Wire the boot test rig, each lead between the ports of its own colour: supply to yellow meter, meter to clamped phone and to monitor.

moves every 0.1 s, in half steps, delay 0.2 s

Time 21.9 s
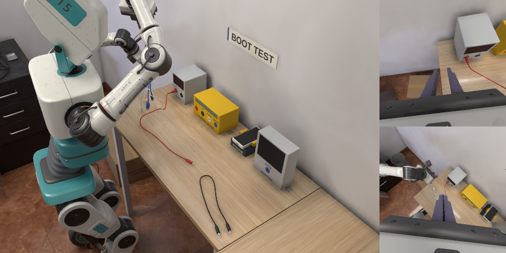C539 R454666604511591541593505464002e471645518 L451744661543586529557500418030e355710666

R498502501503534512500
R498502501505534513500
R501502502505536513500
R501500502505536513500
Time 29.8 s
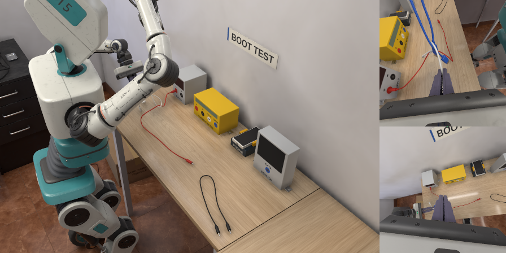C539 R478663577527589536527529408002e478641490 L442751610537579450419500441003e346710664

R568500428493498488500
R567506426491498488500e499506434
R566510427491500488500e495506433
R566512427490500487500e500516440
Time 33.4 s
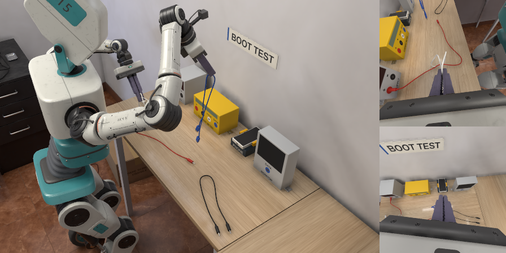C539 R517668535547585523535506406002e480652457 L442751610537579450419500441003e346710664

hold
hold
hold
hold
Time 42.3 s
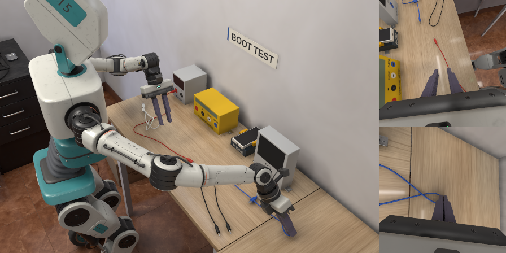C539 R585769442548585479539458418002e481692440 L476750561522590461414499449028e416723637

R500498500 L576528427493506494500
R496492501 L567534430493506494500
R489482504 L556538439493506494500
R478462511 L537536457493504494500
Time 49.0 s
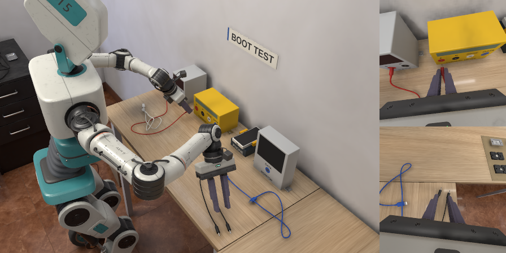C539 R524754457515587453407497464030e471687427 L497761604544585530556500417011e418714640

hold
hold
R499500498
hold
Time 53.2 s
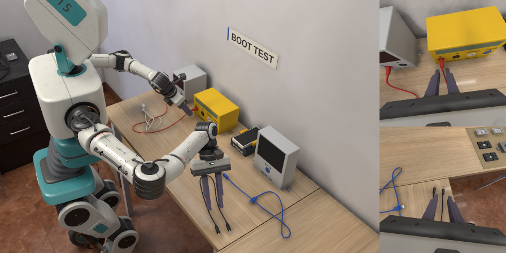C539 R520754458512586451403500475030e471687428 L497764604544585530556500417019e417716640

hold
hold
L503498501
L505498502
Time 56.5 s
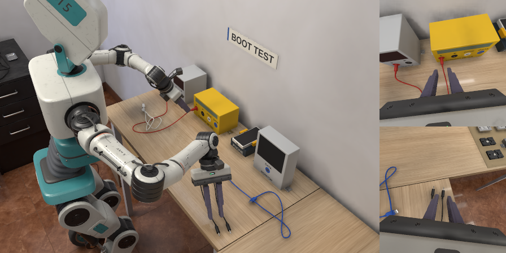C539 R520762454512586451403500476027e470689427 L493756602544585530556500417030e419710641

R503524486
R502536478
R503540475
R503532481
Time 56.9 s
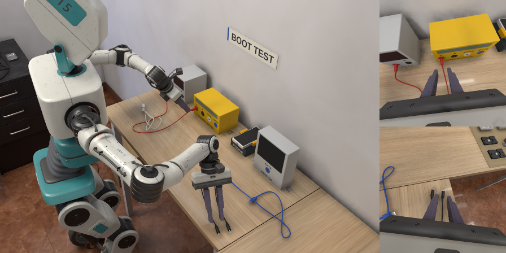C539 R521767451512586451403500476027e469690426 L493756602544585529556500417030e419710641

R502520488
R502510495
R501504497
hold
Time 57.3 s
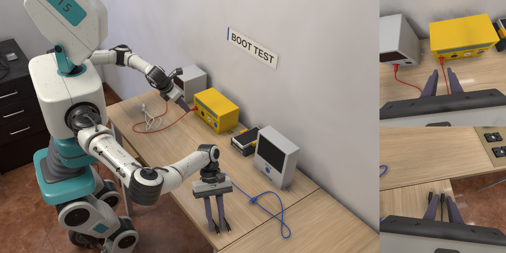C539 R521771448512586451403500476027e468691425 L493756602544585529556500417030e419710641

R501504497500498500473
hold
hold
hold
hold
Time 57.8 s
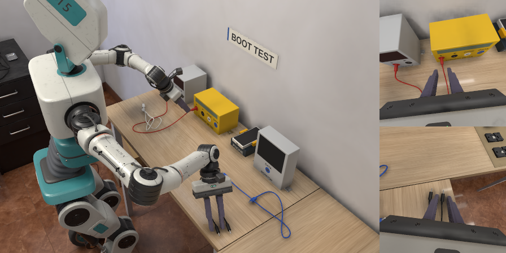C539 R521771448512586451403500476013e468691425 L493756602544585529556500417030e419710641

hold
R500502500 L498498501
R501492502 L488494509
R500478506500498500500 L474490521
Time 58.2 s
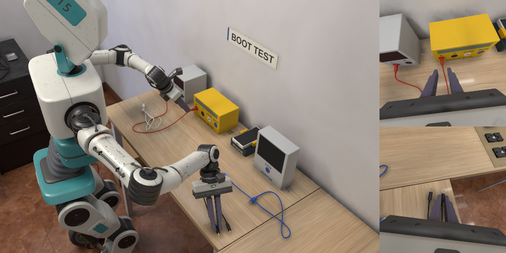C539 R521771448512586451403500475011e468691425 L493756602544585529556500417030e419710641

R497454525500492500500 L453482538
R494438545500484500500 L437474548
R494434561500478500500 L429472554
R493440569498476501500 L427472555
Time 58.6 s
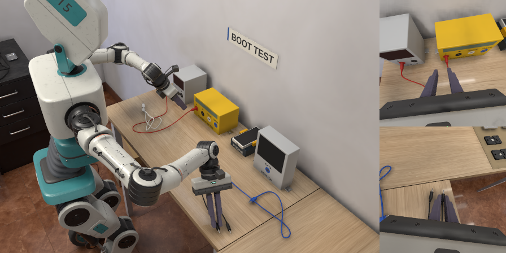C539 R521764452515586452404500471011e468689425 L485753607544585529556500417030e411708649

R492460578498472501500e528484528 L427472555
R490480588500468500500e530484533 L429472554
R487492593500464500500 L429474554
R489498597500464500500 L433474553
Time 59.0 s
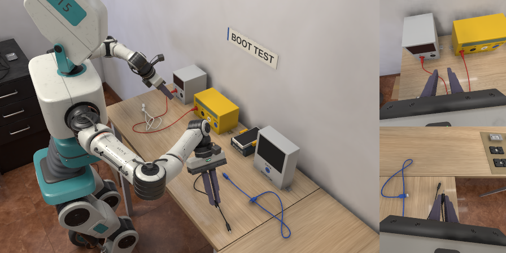C539 R519754468524586455412500453011e474686431 L470746619544585529556499417030e395705660

R488500599501464502500 L448478542
R488502599501462502500 L464486527
R488502599503462501500 L482494514
R488504599502462499500
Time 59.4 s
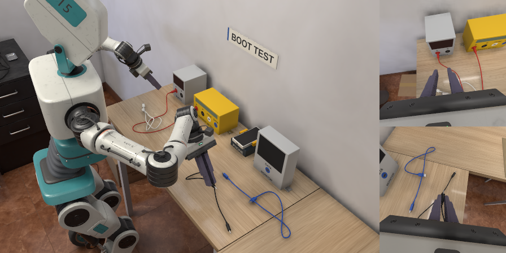C539 R517753489535586463428500430011e482686442 L457742629544585529556499417030e380702666

R488502599500462500500e531492563
R488500599500462500500e528488564
R486500600502462499500
R485502598503462501500
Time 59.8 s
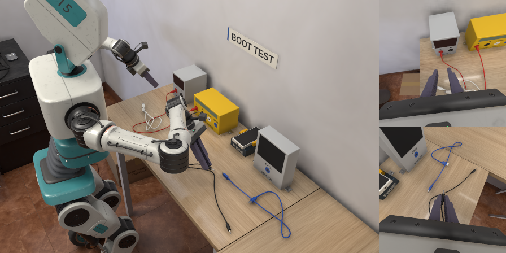C539 R514753511544586475451499413011e489684456 L455741630544585530556500417030e379701666

R486502600501462502500
R486502600500462500500
R484500601502464499500e511494565
R483500599502464499500
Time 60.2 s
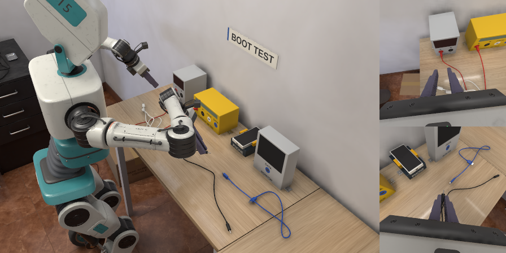C539 R511754533549586488478499403011e493684470 L455741630544585530556500417030e379702666

R483500599500462500500
R484502601501462502500
R484502601503462501500
R482500602502462499500
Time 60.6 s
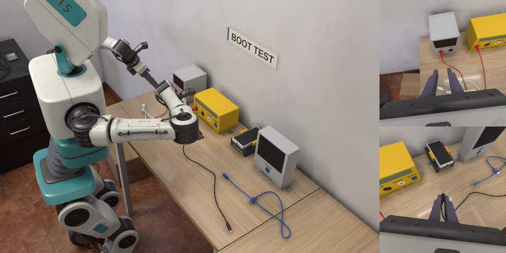C539 R507754555551586502505499400011e495684484 L455741630544585530556500417030e379702666

R481500600502462499500e495496553
R481502600502462499500
R486508594502464499500
R490516584503466501500
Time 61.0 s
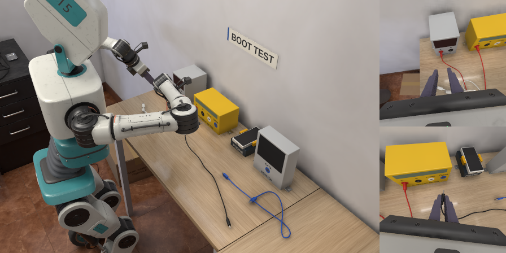C539 R504754576548586516533499406011e493684496 L455741630544585530556500417030e379701666

R502528559503472501500
R512536536502480499500
R516528519500490500500
R513514510500496500500
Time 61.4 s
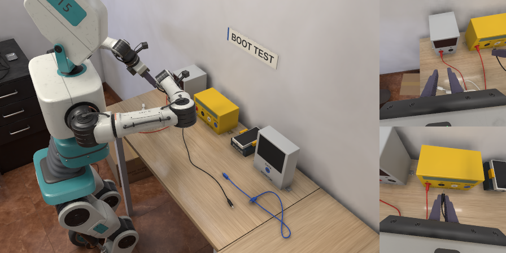C539 R503759592543586527554500416011e492688502 L455741630544585530556500417030e379701666

R506504504
hold
hold
hold
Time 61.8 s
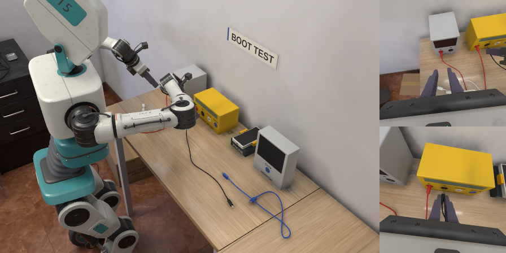C539 R505762594542586529557500418011e492689503 L455741630544585530556500417030e379701666

hold
R503500503
R508500503
R511500506
R512500508
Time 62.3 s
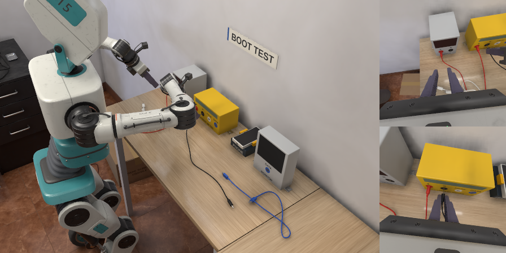C539 R506762595542586529556500417011e492689503 L455741630544585530556500417030e379701666

R515500511
R520500513
R526498516
R526498516
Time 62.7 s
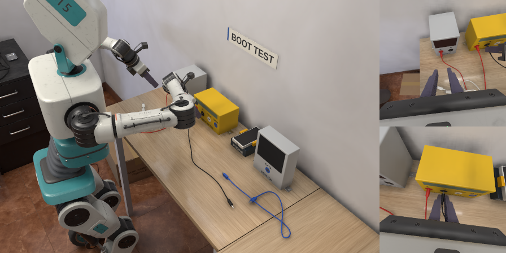C539 R508762596541587528557500418011e492690505 L455741630544585530556500417030e379701666

hold
R520496512
R513498506
R505498502
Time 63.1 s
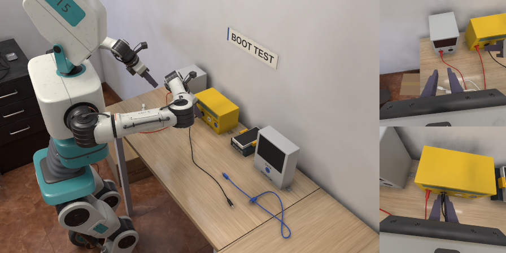C539 R508762597540588527556500417011e491690506 L455741630544585530556500417030e379701666

R504498500
hold
hold
R505498502501500497510
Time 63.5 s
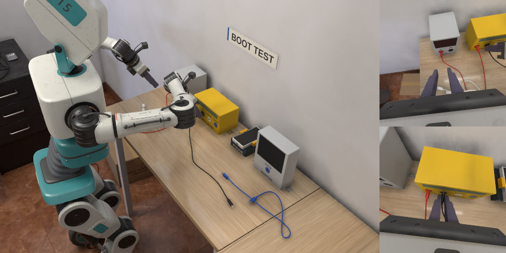C539 R508762597541587528556500417011e492690505 L455741630544585530556500417030e379701666

R505498502501500497508
hold
hold
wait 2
R494504496
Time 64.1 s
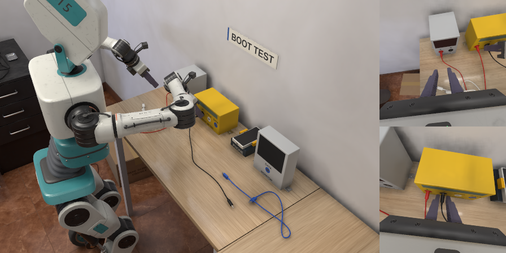C539 R509762597542586528556500417019e492690505 L455741630544585530556500417030e379701666

R485508489e502496495
R476510484
R474510482
R481510486
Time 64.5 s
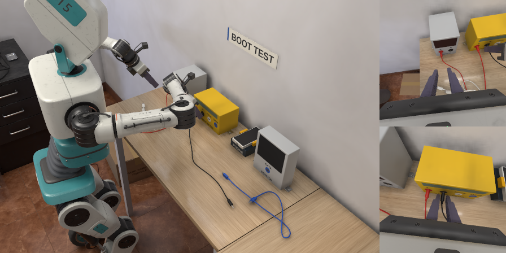C539 R507763595542586529557500418019e492689504 L455741630544585529556500417030e379702666

hold
hold
R498500501501500502481
hold
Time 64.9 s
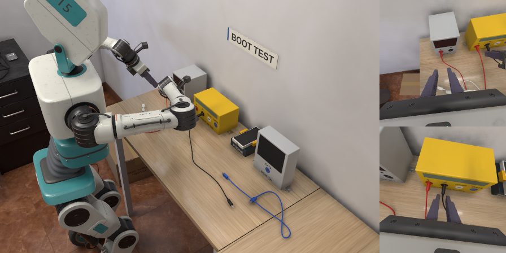C539 R504764593542586529556500417019e492690502 L455741630544585530556500417030e379702666

R500500500500500500500
hold
hold
hold
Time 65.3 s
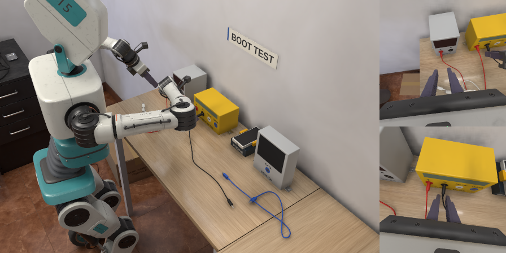C539 R503764593542586529556500417005e492690502 L455741630544585530556500417030e379702666

hold
R503498503
R509498505
R514496509
R523496515
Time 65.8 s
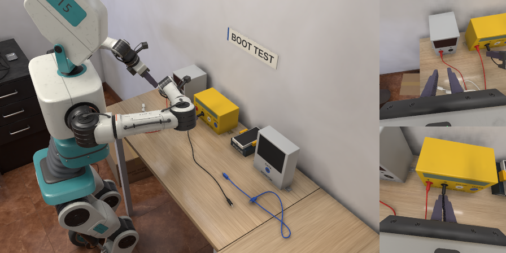C539 R503764593542586529556500417005e492690503 L455741630544585530556500417030e379702666

R529496519
R534496521
R532496520
R528496517
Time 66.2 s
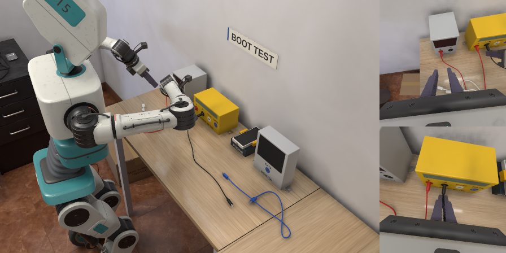C539 R504764594540588527556500417006e492690504 L455741630544585530556500417030e379702666

R516496509
R504496500
R502496499
R502498499
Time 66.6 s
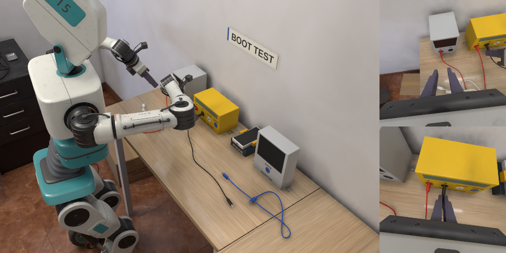C539 R504764594540587528557500418005e492690503 L455741630544585530556500417030e379702666

hold
hold
R502498499500500500514
hold
hold
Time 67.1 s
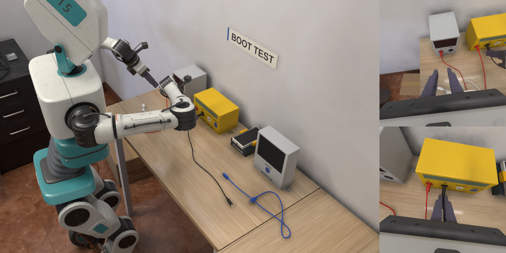C539 R504764594541586529557500418005e492690502 L455741630544585530556500417030e379702666

hold
hold
hold
hold
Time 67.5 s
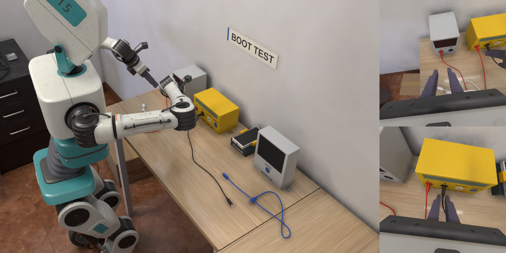C539 R504764593541586529557500417019e492690502 L455741630544585530556500417030e379702666

R498502501
R496502500
hold
R497502499
R499502498
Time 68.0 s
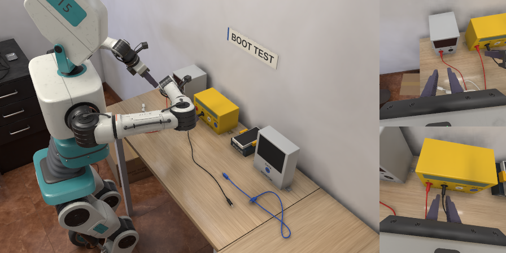C539 R504764593542586529557500418019e492690502 L455741630544585530556500417030e379702666

R499502498500500500481
hold
hold
hold
